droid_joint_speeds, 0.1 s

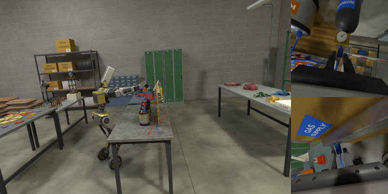R joints 101 39 -95 68 -107 57 -90, 697 -281 1029, 71 -1 -71, -58 -58 -57, 23. L joints 82 -6 -71 32 -78 42 -38, 674 -137 976, 42 -75 -51, 87 49 -1, 23. Torso joints 351. Base. Camera -1093 -2158 1500, 64 74 -21, 74 -67 -7

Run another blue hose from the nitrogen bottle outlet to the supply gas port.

[0.04, 0.02, -0.02, 0.21, -0.09, 0.07, 0.21, 0.79, 0.09, 0.03, -0.03, 0.09, -0.03, 0.04, 0.15, 0.79, 0.000, 0.000, 0.000, 0.00]
